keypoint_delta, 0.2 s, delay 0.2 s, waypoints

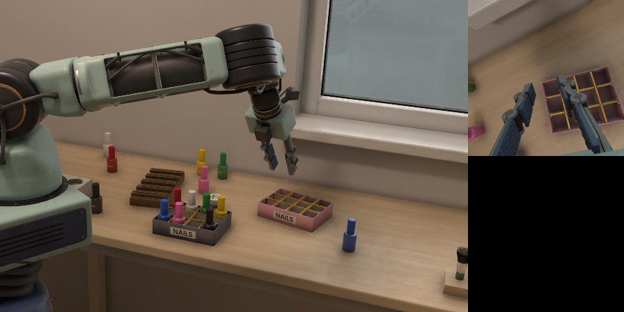R 140 521 1399, 27 86 44, 85 1 -53, 40. Camera 637, 2 34 94, 100 -4 0

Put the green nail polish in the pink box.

R434498576505501497496501500
